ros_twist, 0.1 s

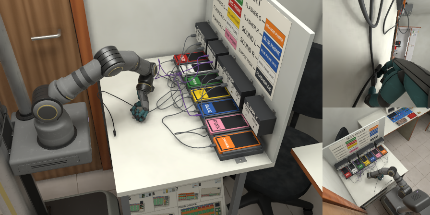R 364 79 802, -69 -19 -70, 26 -96 0, 15, tips 14 20 90, 14 59 91, 5 37 63. Base. Camera 256 -980 1760, 16 74 -65, 98 -22 -1

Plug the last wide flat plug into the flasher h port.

twist: {linear: {x: 0.019, y: 0.003, z: -0.001}, angular: {x: 0.00, y: 0.00, z: 0.00}}
gripper: {position: 0.015}
thumb: {thumb_x: 0.000, thumb_y: 0.000, thumb_z: 0.000}
index: {index_x: 0.000, index_y: 0.000, index_z: 0.000}
middle: {middle_x: 0.000, middle_y: 0.000, middle_z: 0.000}
cmd_vel: {linear: {x: 0.000, y: 0.000}, angular: {z: 0.00}}
